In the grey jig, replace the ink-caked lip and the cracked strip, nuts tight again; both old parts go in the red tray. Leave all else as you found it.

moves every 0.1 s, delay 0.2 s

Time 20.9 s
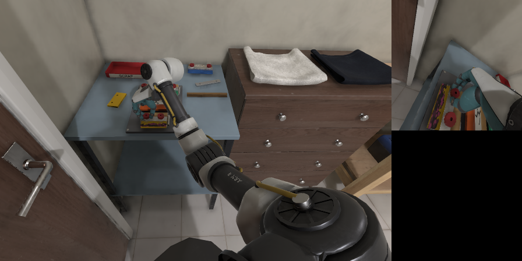C547 R459622387501600501400501503018t515530624i524563625m506563625r490543556l478542551e514604320 E461544

R500498498500466500500t500517495i498492498m500492497
R500498498500475500500t500508498i499496499m500496499
R500497498500487500500t500499500i500501500m500501500
R500498498501505500500t500498500i500502500m500503500
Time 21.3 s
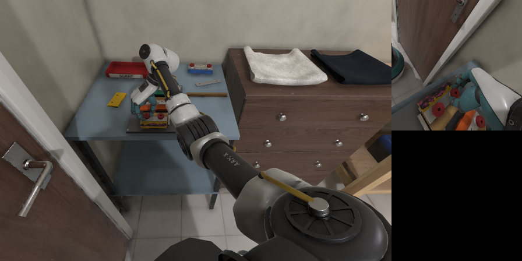C547 R459622387500600500414500448018t515530624i524563626m506563625r490543556l478542551e508587329 E461544

R501498498501522500500t500496500i500504500m500505500
R501498498500531500500t500493500i500508500m500508500r500499502l500499501
R500498498500537500500t500494500i500506500m500506500r500498506l501498506
R500499499500545500500t500497500r500499504l500499504
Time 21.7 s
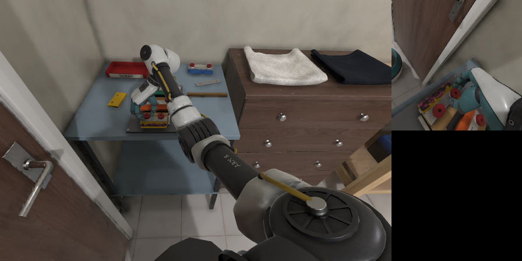C547 R460622387500600500408500461026t515526624i524567626m506567625r490543556l478541551e509589329 E461544

R500499498500551500500r500497504l500499503
R499498498500555500500r500498504l500500502
R499498498500554500500
R499499499500554499500l501500502
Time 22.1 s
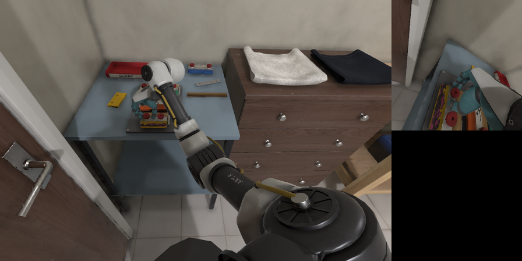C547 R460622387500600500404500529035t515522624i524572626m506572625r490540562l478540555e515605320 E461544

R499499499501555499500r500501502l501500502
R499498499501555499500
R500499498500554499500l500500502
R500499498500554499500
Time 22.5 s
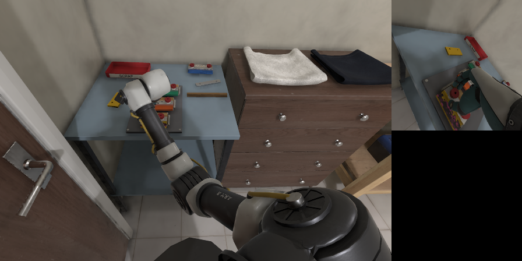C547 R459622387500600500455500589035t515522624i524572626m506572625r490540565l479539558e506612306 E461544

R499499499500554499500
R499498499500555499500
R499498499500553499500t500511500i500488500m500489500
R499498498500551499500t500505499i500497499m500498499
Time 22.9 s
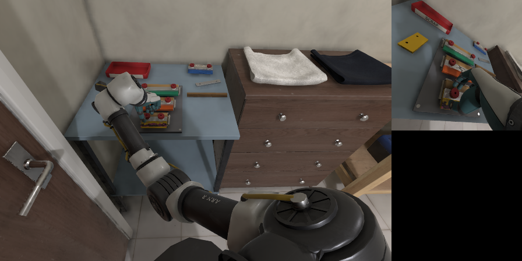C547 R460622387499600500533500594035t515522624i524572626m506572625r490540566l478539560e492607301 E461544

R500497498500544499500t500504500i500495500m500496500
R501497499500526499500t500502500i500498500m500498500
R501497499t501509498i499493499m500493499r500500499l501500499
Rt502517495i498490497m500491497r500500497l501500497
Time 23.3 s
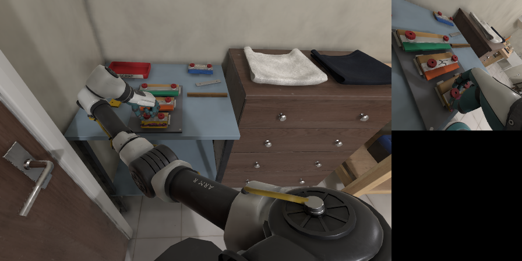C547 R460622387500600500586500552024t515527624i524566626m506567625r490540566l478539560e484592308 E461544

Rt502520494i498490497m500492497
Rr500500497l501500497
R500498499500493500500t502519494i499489497m499492497r500500497
R499498499500475500500l500500498
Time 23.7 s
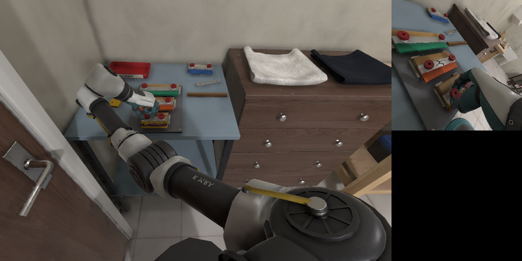C547 R460622387501600500587500549019t515530624i524563625m506563625r490540563l479540557e483590310 E461544

R499498499500459501500r500500497l500500498
R500498498500450501500
R501498499500447500500r500501497l500501498
R500498499501446500500
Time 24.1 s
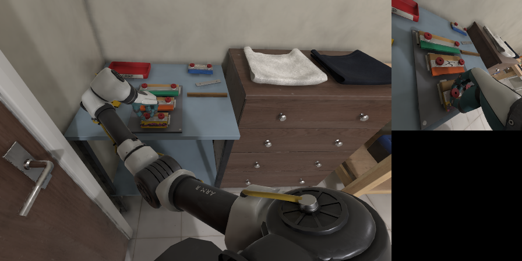C547 R460622387500600499558501581018t515530624i524563626m506562625r490540560l479540554e486599305 E461544

R500498499501446500500
R500498499500446500500r500501499l500501498
R500498499500446500500
R500498498500444500500
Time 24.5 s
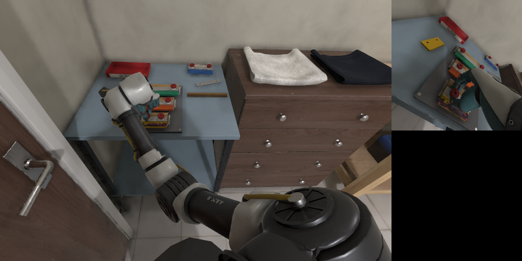C547 R460622387500600500483500598018t516530624i524563626m505562625r490541558l479541553e497610302 E461544

R500498498499445500500r499501499
R500498498499446500500
R500498498499446500500
R500498498499445500500
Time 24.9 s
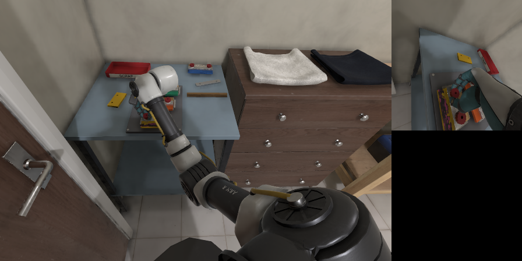C547 R459622387501600500416501555018t516530624i524563626m505562625r490542556l478541551e511611311 E461544

R500498499499447500500
R500498499499454501500
R500497498499461501500
R500498498500468500500t500514496i498492497m500495498
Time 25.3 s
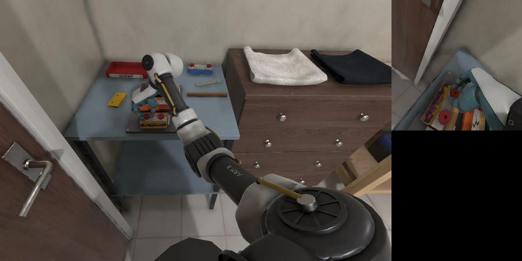C547 R459622387501600500402501480018t516530624i524563626m505562625r490542556l478541551e513598324 E461544

R501498498500479500500t500505499i499497499m500498499
Rt500499500i500501500m500501500
R500498499501510499500t500497500i500503500m500503500
R500498498501525499500t500495500i500505500m500505500
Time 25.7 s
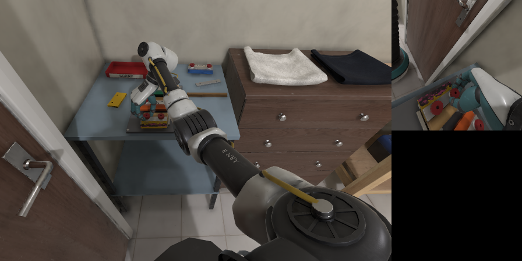C547 R460622387500600499418500443019t516529624i524564626m505563625r490542556l478541551e506583331 E461544

R501498498500533500500t499492500i500509500m500509500r500500503l500500503
R501498498500540500500t499495500i500506500m501506500r500499504l500499503
R500499499501548500500r500498507l501498506
R499499498501552500500l500499503
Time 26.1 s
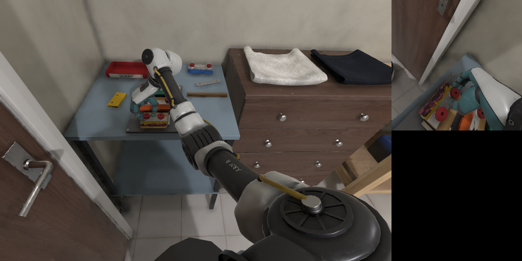C547 R460622387501600500402501478033t515522624i524571626m505570625r490542558l478541552e511593327 E461544

R499498498500554500500r500499505l500500503
R499498498500554500500r500500502l500500502
R499499498501554500500r500500502
R499499499501555500500
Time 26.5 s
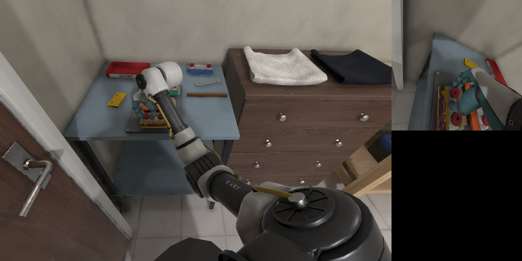C547 R459622387501600499415501553036t515521624i524572626m506571625r490540565l478540557e514608315 E461544

R499498499500555499500i499499500l501500501
R499498499500555499500
R499498498500554499500
R499499498500554499500l500499501
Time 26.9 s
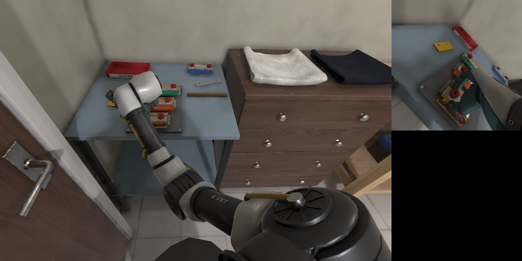C547 R460622387499600500480500598036t515521624i524572626m506571625r490540566l479540559e501612303 E461544

R499498499500555499500t500502500i500497500m500499500
R500498499500553498500t500512500i500489500m500489500
R500498499500549499500t500505499i500498499m500498500r500500499
R500497498500539499500t500502500i500496500m500498500r500501500
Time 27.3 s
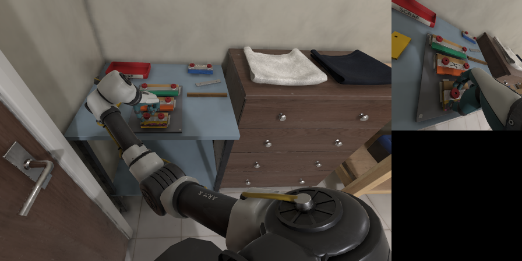C547 R460622387499600500556500583033t515523624i523570626m506570625r490540566l478539560e489603303 E461544

R501497498500520500500t500501500m500499500
R501498498500506500500t501509498i500494499m500494499r500500499l501500499
Rt502516495i499491497m499492497r500500497l501500497
Rt502517495i499491497m499493497
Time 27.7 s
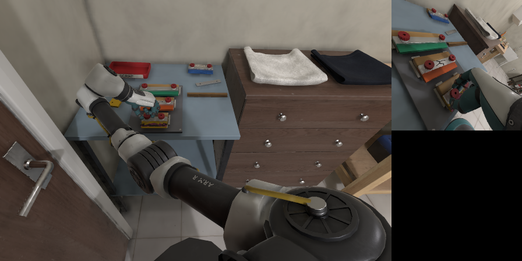C547 R460622387500600500587500549023t515527624i524564626m506565625r490541566l478539560e483590309 E461544

Ri499491497r500500497l501500497
Rr500500497l501501497
R500497499500489500500t502516496m500493498
R499498499500471501500r500500497l500500498
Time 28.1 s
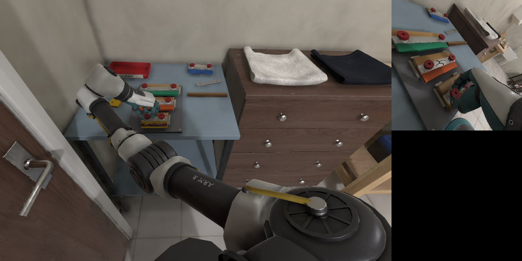C547 R460622387501600500587499549018t515530624i524563625m506563624r490540562l479539556e483590310 E461544

R499498499500457501500t501516495l500500498
R500498499500449500500i498491497r500501497l500500498
R501498499500447500500t501518494i498490497m500493497l500501498
R501498499501446500500r500501498
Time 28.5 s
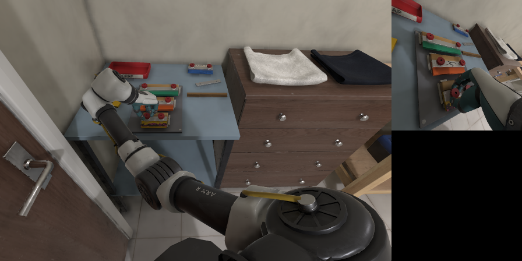C547 R459622387500600499555501583018t515530624i524563625m506563625r490540559l479540553e486599305 E461544

R500498499501445500500r500501498l500501499
R500498499500445500500l500501499
R500498499500446500500
R500498499500445500500r499502499
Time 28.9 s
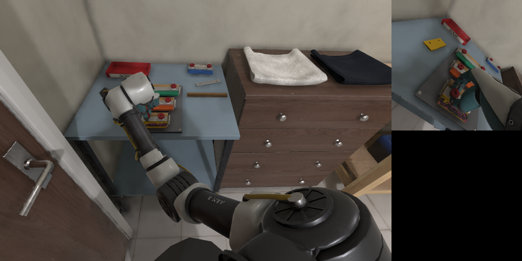C547 R460622387500600500478500598018t515530624i524563625m506562624r490541557l478541551e497611302 E461544

R500498498499445500500
R500498498499445500500
R500498499499446500500
R500498499499445500500
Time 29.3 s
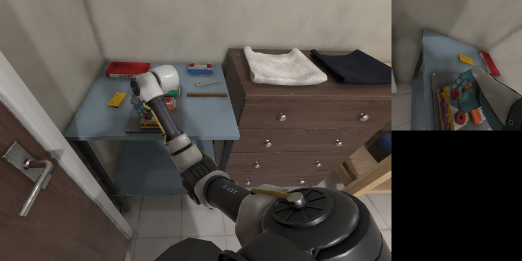C547 R459622387501600501414501551018t515530624i524563625m506562624r490543556l478541551e511610312 E461544

R500498498499447501500
R500498498498455501500
R500497498499463500500
R500497498500470500500t500512496i499493498m500495498
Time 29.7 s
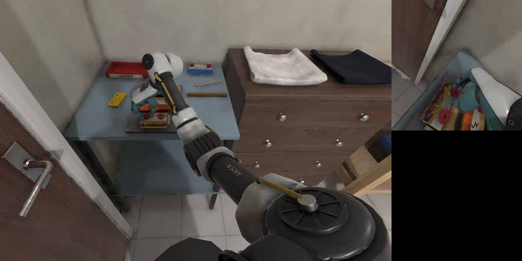C547 R459622387500600501403500476018t515530624i524563625m506562624r490543556l478541551e513597325 E461544

R500498498500481500500t500503500i500498500m500499500
R500498498500495500500t500498500i500502500m500502500
R501498498500513500500t500497500i500504500m500504500
R501498498500527500500t500494500i500507500m500507500r500499501l500500501
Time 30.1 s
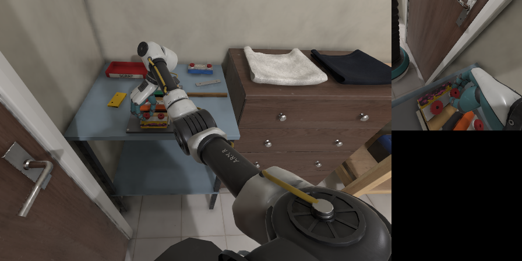C547 R459622387500600500417500444019t516529624i524563625m506563625r490543556l478541551e506583330 E461544

R501498498500533500500t500494500i500507500m500507500r500498504l500500503
R500498498500541500500r500499503l500499503
R500499498500550499500m501502501r500499506l501498505
R499499498501554500500l501499503
